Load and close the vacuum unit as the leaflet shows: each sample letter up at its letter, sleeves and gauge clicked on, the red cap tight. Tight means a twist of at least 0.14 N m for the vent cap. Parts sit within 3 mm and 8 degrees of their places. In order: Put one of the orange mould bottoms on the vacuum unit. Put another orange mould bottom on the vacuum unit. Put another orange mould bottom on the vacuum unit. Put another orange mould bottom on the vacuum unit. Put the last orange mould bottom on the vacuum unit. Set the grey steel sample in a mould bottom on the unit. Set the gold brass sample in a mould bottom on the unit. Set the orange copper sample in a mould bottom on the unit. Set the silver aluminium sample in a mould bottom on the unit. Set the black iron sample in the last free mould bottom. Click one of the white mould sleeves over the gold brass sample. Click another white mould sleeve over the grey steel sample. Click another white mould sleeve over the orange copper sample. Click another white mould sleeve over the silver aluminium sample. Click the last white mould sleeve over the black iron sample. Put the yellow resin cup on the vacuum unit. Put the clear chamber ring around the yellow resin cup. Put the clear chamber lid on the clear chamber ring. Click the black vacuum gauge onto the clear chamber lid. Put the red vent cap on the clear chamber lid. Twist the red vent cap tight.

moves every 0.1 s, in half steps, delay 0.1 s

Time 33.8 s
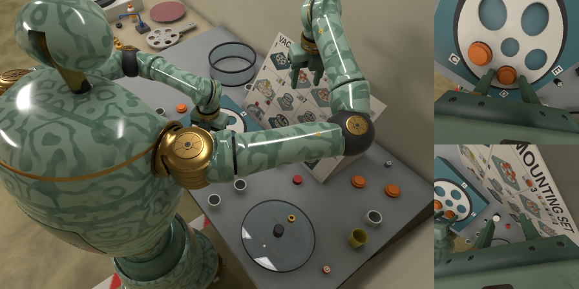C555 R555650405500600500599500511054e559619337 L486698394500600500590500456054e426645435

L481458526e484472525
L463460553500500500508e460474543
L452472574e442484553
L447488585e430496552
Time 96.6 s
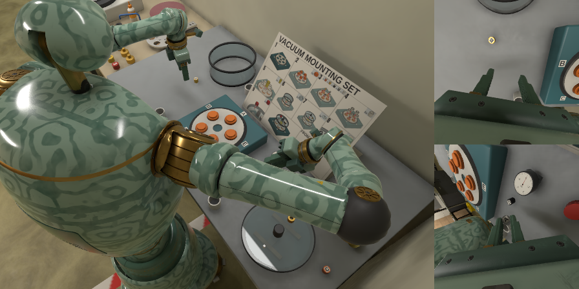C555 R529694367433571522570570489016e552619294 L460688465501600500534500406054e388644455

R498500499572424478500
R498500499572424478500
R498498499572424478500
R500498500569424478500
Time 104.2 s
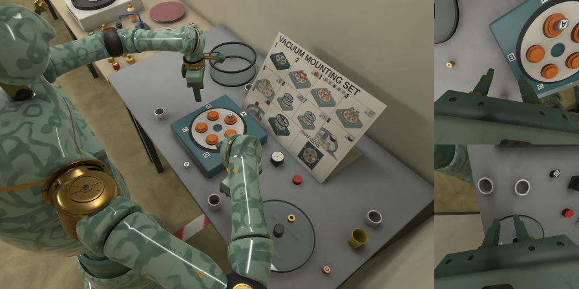C555 R505688336500600501570499571029e502631265 L476688436501600500488500401054e407644460

B491513473
B496506487
hold
hold
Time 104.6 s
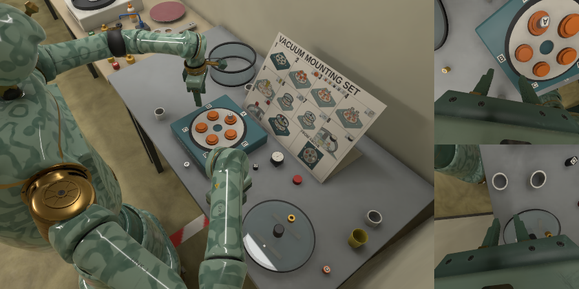C555 R499688329500600501575499566029e489631257 L477688431501600500481500402054e411644459

hold
hold
hold
hold
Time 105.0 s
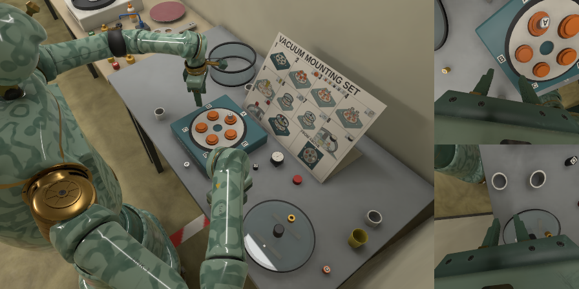C555 R499688329500600501575500566029e489631257 L477688431501600500481500402054e411644460

L495504526500500500486
L488508554
L483512577
L480512590
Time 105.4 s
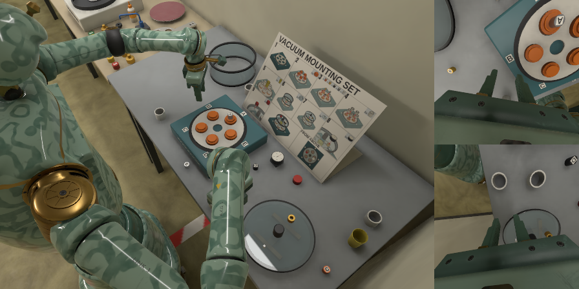C555 R500688329500600501575500566029e489631257 L476689439501600499481500402040e408645461

L480510597
L481508600
L481510600
L481512600
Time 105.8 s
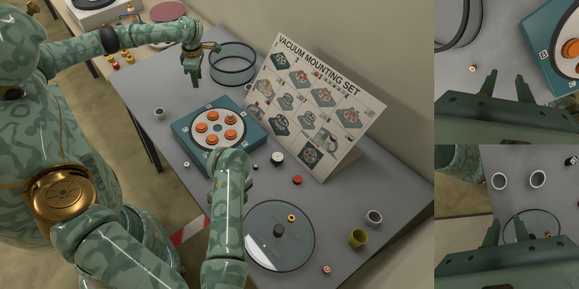C555 R500688329500600501575500566029e489631257 L472692459500600499481499402040e401646467

L481516600e481510507
L481520595
L483530577
L489538557
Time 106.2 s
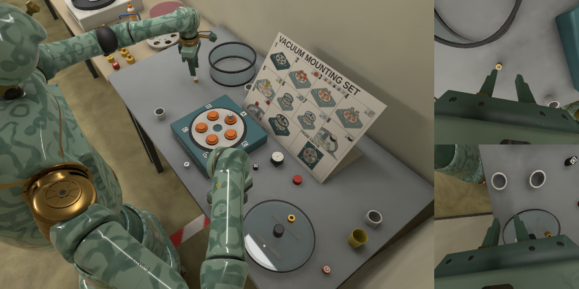C555 R500688329500600501575500566029e489631257 L468696480500600499481499402040e397647469

L495538530
L499532509
L500518500
hold
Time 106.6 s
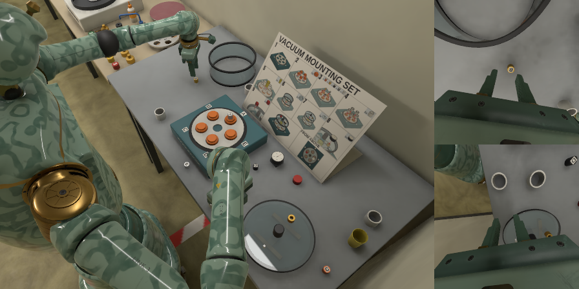C555 R500688329500600501575500566029e489631257 L467703486500600499481499402040e397650468

hold
hold
hold
L500510488
L503522481
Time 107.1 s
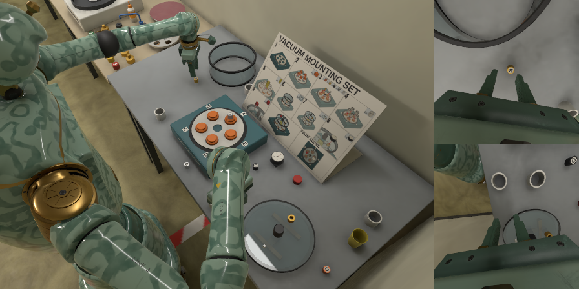C555 R500688329500600501575500566029e489631257 L467704485501600499481500402040e397650468

L503530485
L500530493
L498526499
L500518500
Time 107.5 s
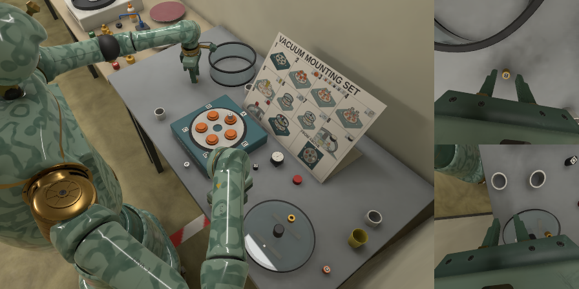C555 R500688329500600501575500566029e489631257 L467710483500600499481500402040e397653466

L500510500
hold
hold
L498498499500500500460
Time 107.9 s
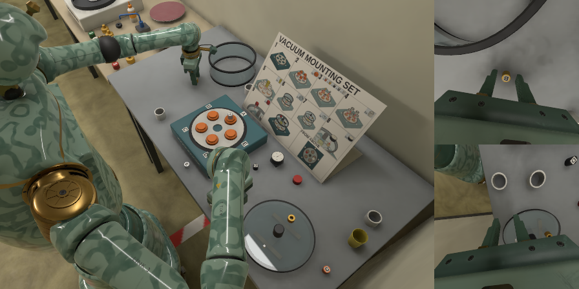C555 R500688329500600501575500566029e489631257 L467712483501600499481500402040e397655466

hold
hold
hold
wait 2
L500476500
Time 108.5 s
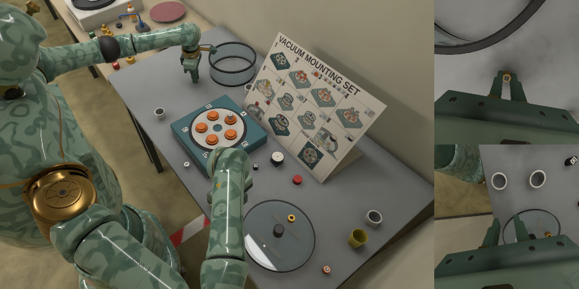C555 R500688329500600501575500566029e489631257 L467712483501600499481500402016e397655466

L501452496
L505436477
L512436453
L520440432
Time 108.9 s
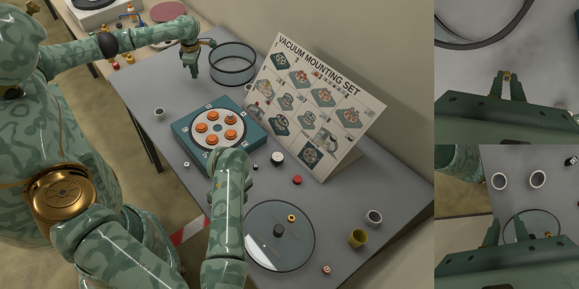C555 R500688329500600500575500566029e489631257 L468702480501600500481500402016e396652467

L525448418
L527454410
L527458408
L527460408
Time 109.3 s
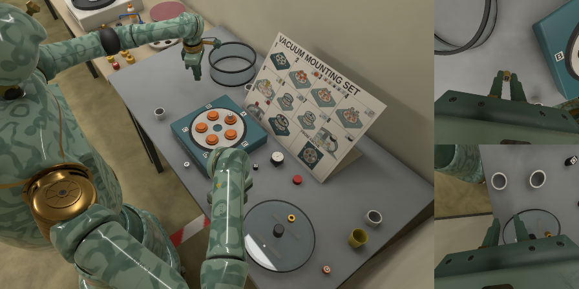C555 R500688329500600500575500566029e489631257 L473692463501600500481500402016e400647466

L527464408
L528468406
L528472406
L529476404
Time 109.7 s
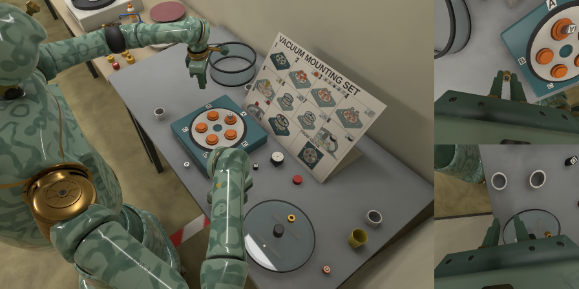C555 R500688329500600500575500566029e489631257 L479685443500600500481500402016e409642462

L528484406
L524498420e539502459
L518514440
L509524468
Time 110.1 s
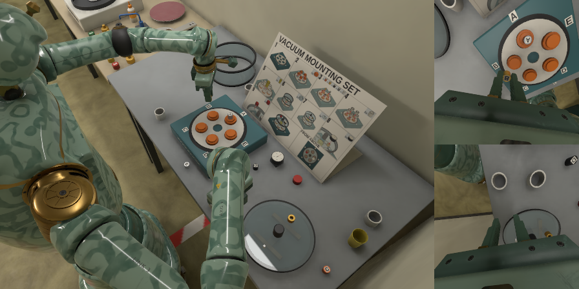C555 R500688329500600500575500566029e489631257 L485683425500600500481500402016e418639453

L503526488
L499520497
L498510499
hold
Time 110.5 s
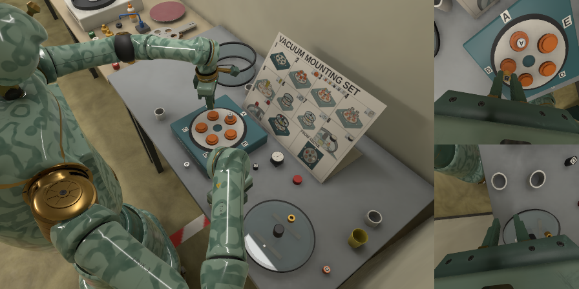C555 R500688329500600501575500566029e489631257 L485688422500600499481499402016e419643450

hold
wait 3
L502518497
L504536493
L504532493
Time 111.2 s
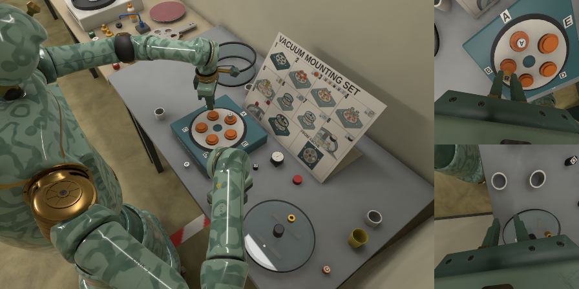C555 R500688329500600501575500566029e489631257 L486689422500600499481500402016e419644450

L502518497
L500512500
L498510499
hold
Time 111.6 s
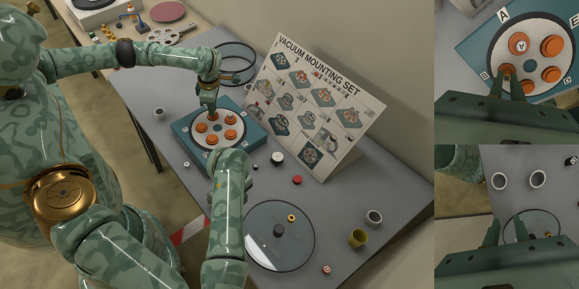C555 R500688329500600501575500566029e489631257 L486694421500600499481500402016e419647449

hold
hold
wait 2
L499504502500500500514
L499500502
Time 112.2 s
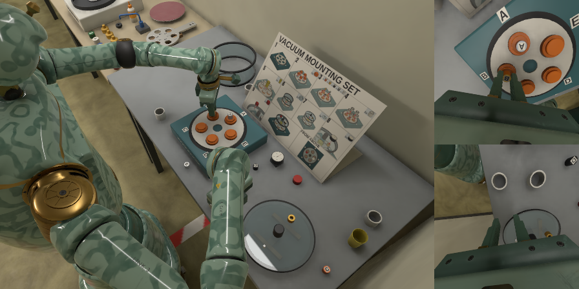C555 R499688329500600501575500566029e489631257 L486695421501600500481500402016e419647448

hold
L498496499
hold
hold
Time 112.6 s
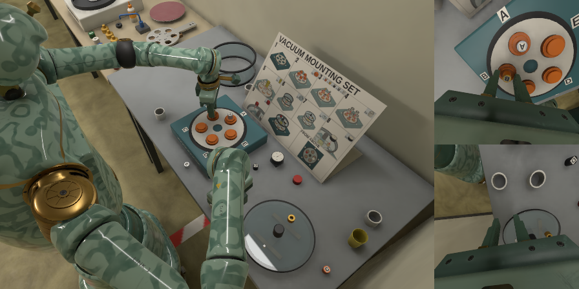C555 R500688329500600501575500566029e489631257 L486695421501600500481500402030e419648449

hold
hold
R523502484500504500510 L498480499
R550506468500510500500 L494462501
R573508454500514500500 L471454505
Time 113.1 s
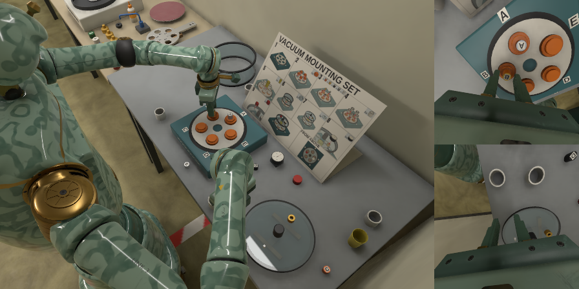C555 R503688327500600500576500565040e488631257 L486692421501600500481500402030e419647449

R584506448500514500500 L441462510
R589504444498516499500 L416478515
R592504443499518497500 L403494518
R592504443499518497500 L398502517e430504557
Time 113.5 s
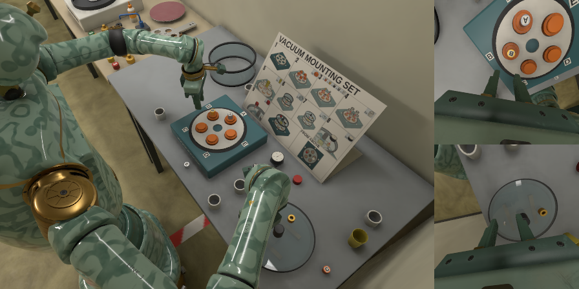C555 R521690316500600501583500556039e486630253 L473686424502600500481500402030e413642458

R590504442498516499500 L398506517499500504500e427508550
R592506443498516499500 L398508517
R592510443499516497500 L398510517
R592514443499516497500 L401510517
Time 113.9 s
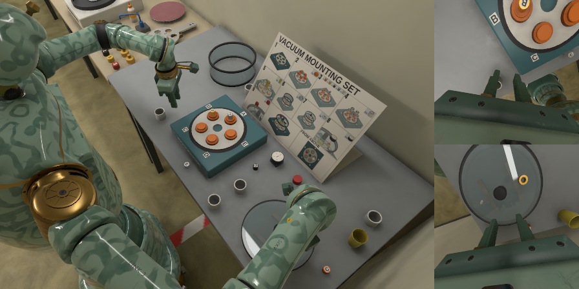C555 R540691304499600501589500545039e487630255 L452687427501600500481500402030e397643470

R588518445499516497500 L409508515
R572530456498516499500 L426504511
R552542467498512499500 L444502509
R528542483499508497500 L468502505
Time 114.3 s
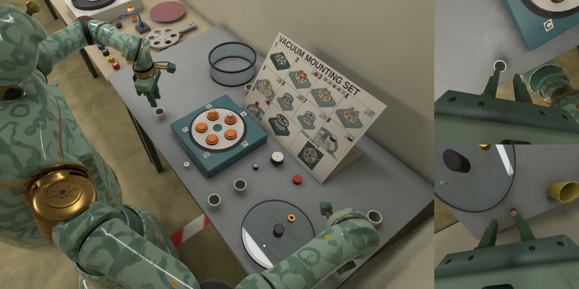C555 R557696294499600501594500534039e492633262 L435688430501600500481500402030e381643477

R510534495
R503520499
hold
hold
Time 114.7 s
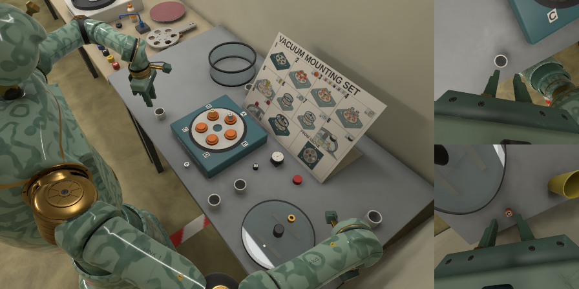C555 R560703293500600501595499532039e493636265 L432688431500600500481500402030e378642478

R497498501
hold
hold
hold
R504510505
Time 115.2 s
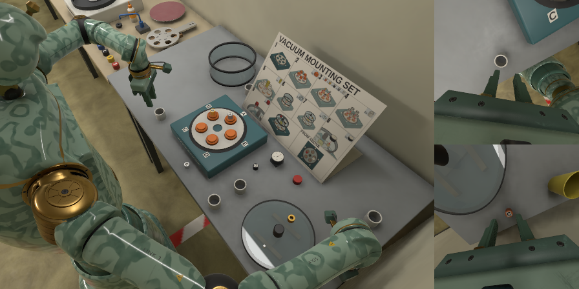C555 R559703293501600501595499532039e493636265 L432688431500600500481500402030e378642478

R509522508
R507530507
R502530501
R498524499
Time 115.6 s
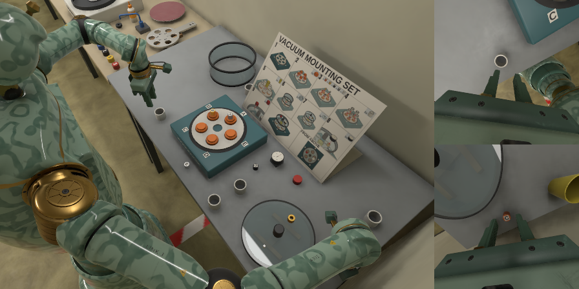C555 R561707294500600501595499532039e494638268 L432688431500600500481500402030e378642478

R498518499
R500510500
hold
hold
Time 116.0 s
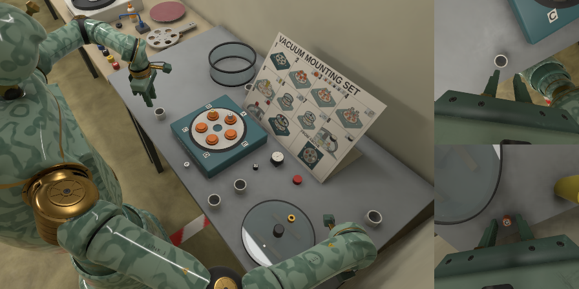C555 R561711294501600501595499532039e494640269 L432688431500600500481500402030e378642478

R497498501500498500460
hold
hold
hold
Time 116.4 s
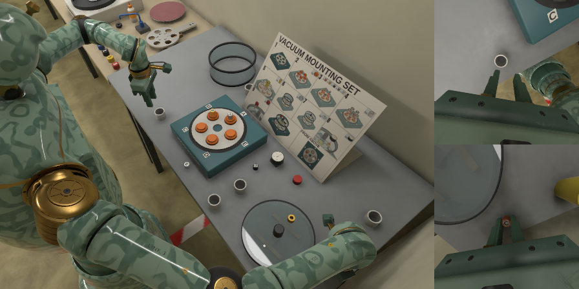C555 R561711294501600501594499533017e494640269 L432688431500600500481500402030e378642478

hold
hold
R500476500
R498452503
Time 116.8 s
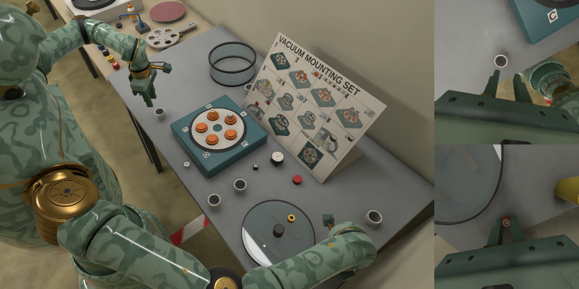C555 R561711294500600501594499533017e494640269 L432688431500600500481500402030e378642478

R482440524
R463442550
R447448570
R440458581
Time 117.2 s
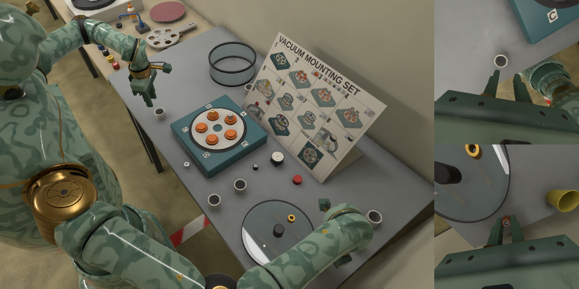C555 R556699301501600501594499533017e493635265 L432688431500600500481500402030e378642478

R436464587
R433470588
R433472588
R434474591
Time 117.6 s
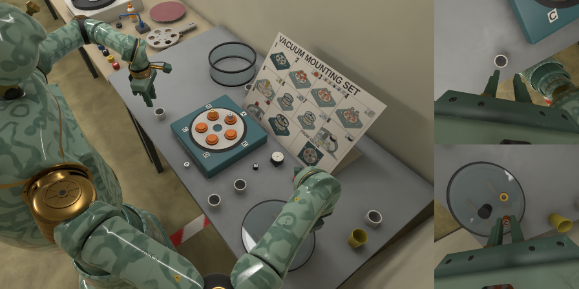C555 R542691319501600500594499533017e493633265 L432688431500600500481500402030e378642478

R434476591
R434478591
R434478591
R432480589
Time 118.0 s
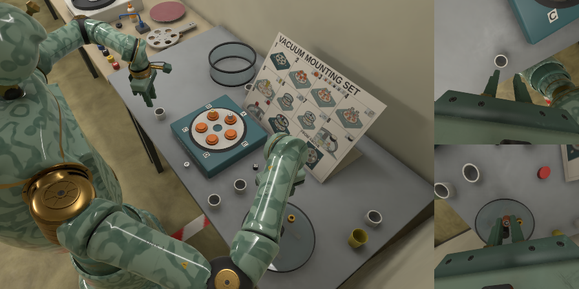C555 R529687338501600500594499533017e496633271 L432688431500600500481500402030e378642478

R433480588
R433482588502502501500
R432484589
R434484591
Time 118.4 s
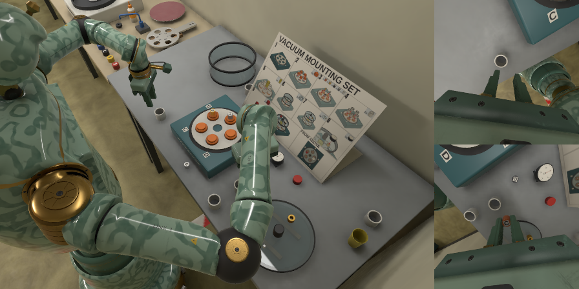C555 R515683357500600500595500532017e501633284 L432688431500600500481500402030e378642478

R435484589
R432486589
R432488589
R435488589
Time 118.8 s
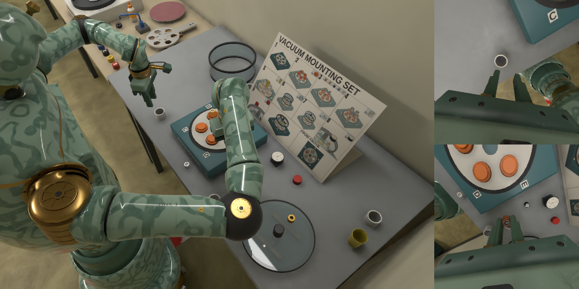C555 R501680376500600500595500532017e503633302 L432688431500600500481500402030e378642478

R432492589
R432494589
R432498589e474508595
R436504587e467512591
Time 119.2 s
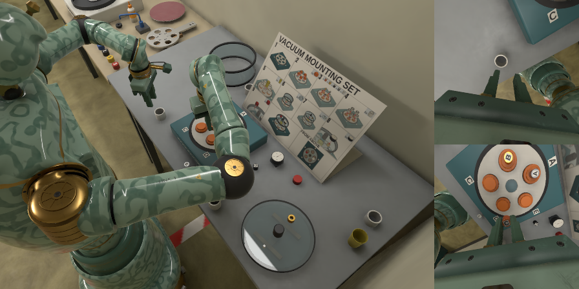C555 R487678395500600499595500532017e501633322 L432688431500600500481500402030e378642478

R445518574e467516576
R456528557e470520557
R475532531
R493528510
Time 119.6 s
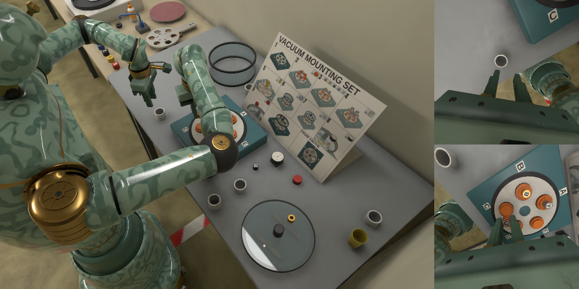C555 R476683409500600499595500532017e494636339 L432688431500600500481500402030e378642478

R501520498
hold
R500502500
hold
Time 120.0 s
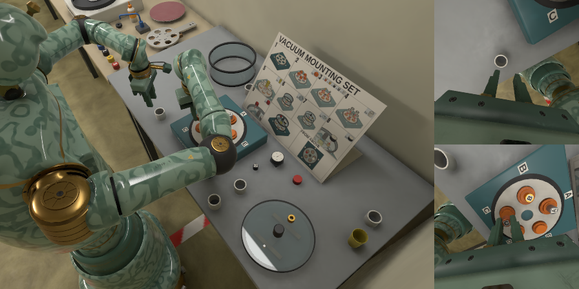C555 R476686410500600500595500532017e493639340 L432688431500600500481500402030e378642478

hold
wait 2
R502520494
R505538489
R504536491e502512489
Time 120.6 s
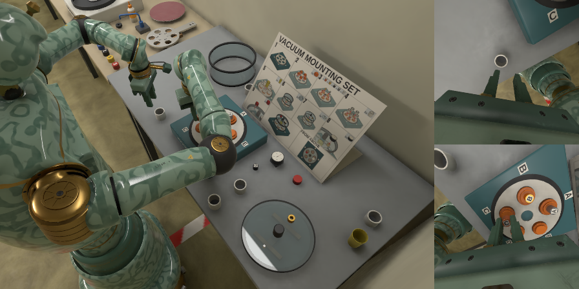C555 R476688410500600500595500532017e493640340 L432688431500600500481500402030e378642478

R501520496e502500497
R498512499
R498510499
L500498500
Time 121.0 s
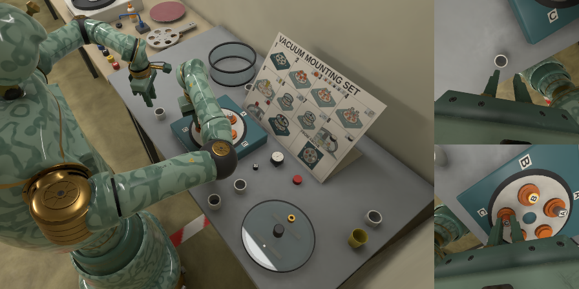C555 R476694409500600500595500532017e493641338 L432688431500600500481500402030e378643478

R500506500
hold
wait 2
R500504500500498500513
R500500500
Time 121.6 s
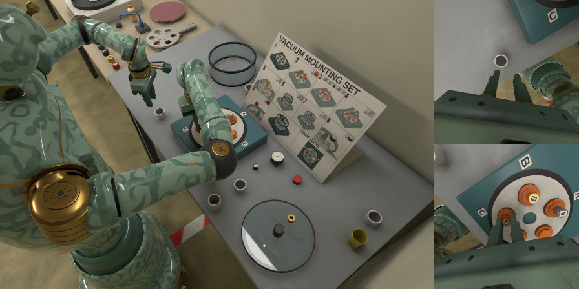C555 R476694409500600500595500532016e493641338 L432688431500600500481500402030e378642478

hold
hold
hold
hold
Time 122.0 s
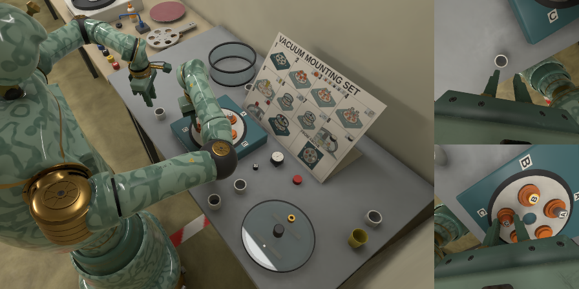C555 R476694409500600500594500533029e493641338 L432688431500600500481500402030e378642478

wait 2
R498480499
R498464496500504500500
R491466480500516500500
R482482462500528500510
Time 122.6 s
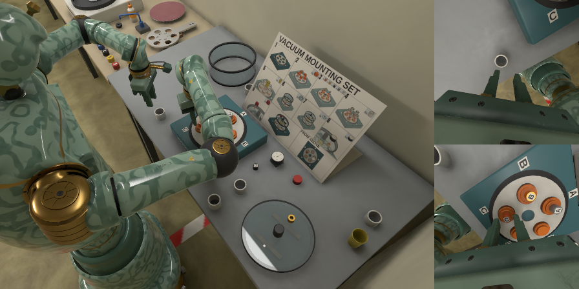C555 R476689408500600500595500530029e494639338 L432688431500600500481500402030e378642478

R478496453500534500500
R478506450500536500500
R476512449500536500500
R478514450500534500500e511512464
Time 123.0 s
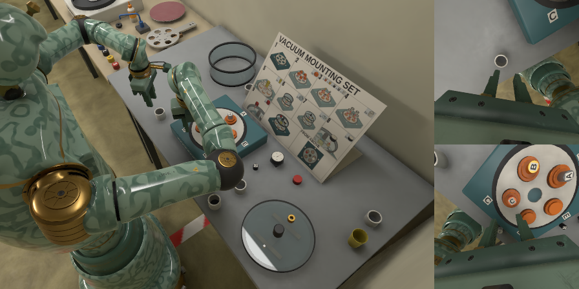C555 R472689398500600501600499506039e496641331 L432688431500600500481500402030e378642478

R478516450499534502500e509510465
R480518451499536502500e509510465
R478520453500536500500e506512466
R478524453500534500500e503518466
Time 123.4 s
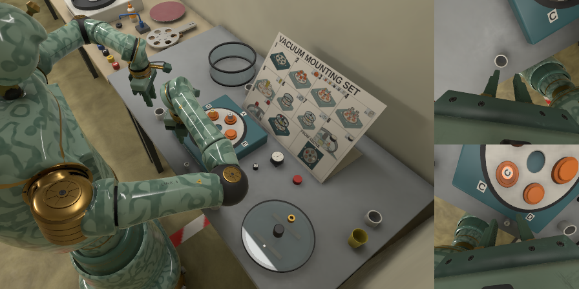C555 R467693388500600501598500480039e498644324 L432688431500600500481500402030e378642478

R481530456499534502500e501518469
R484536463499532502500e500518474
R490534479500520500500e498516484
R495530492
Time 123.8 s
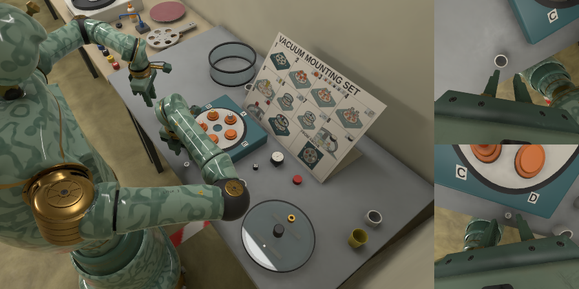C555 R464699379500600500590500457039e499648317 L432688431500600500481500402030e378642478

R498518499
hold
hold
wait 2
R501524496
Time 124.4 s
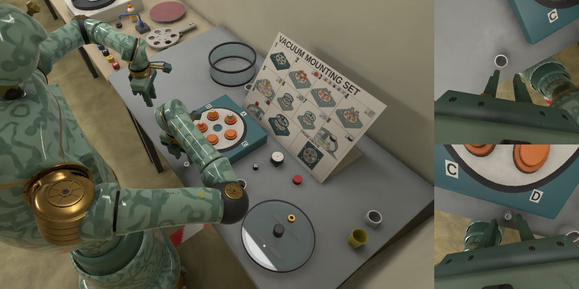C555 R463703379500600500590500456039e498650316 L432688431500600500481500402030e378642478

R501546491e498510492
R501544491e500506493
R502524497
R498510499
